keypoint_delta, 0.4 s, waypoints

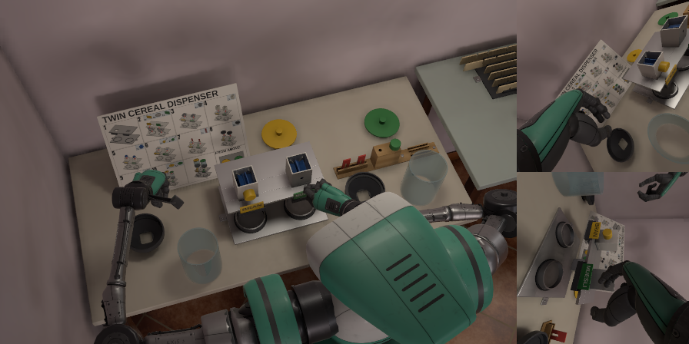R 151 1507 813, 3 63 78, -98 -13 14, 46, tips 15 16 124, 23 77 126, 6 78 125, -10 40 66, -22 39 59. L -284 1398 738, -1 100 0, -16 0 -99, 11, tips 15 -34 124, 24 -60 126, 6 -60 125, -10 -40 66, -21 -39 59. Base. Camera 2464, -2 86 50, 100 2 0

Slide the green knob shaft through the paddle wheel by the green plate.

R598487619521557408522561445t500500500i500500500m500500500r500500500l500500500 L500500500499500496501500504t500500500i500500500m500500500r500500500l500500500 B500500500
